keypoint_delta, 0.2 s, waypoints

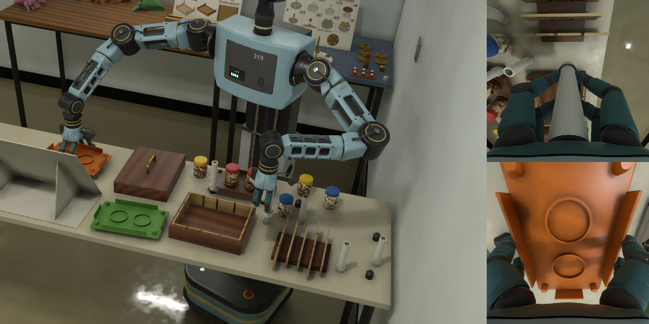R -525 1200 1716, 0 100 0, -28 0 -96, 112, tips 19 -76 124, 19 79 123, -19 79 123, -19 -77 124. L 157 1069 1336, 0 100 0, -27 0 -96, 16, tips 19 16 130, 19 -16 130, -19 -6 127, -19 6 127. Base. Camera 1247, 5 56 82, 100 -9 0

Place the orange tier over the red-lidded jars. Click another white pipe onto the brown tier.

R500492498501499500499501500t500524508i500463511m500460511r500538510 L494496504504500514496500486t500489496i500517493m500507497r500493496 B500500500
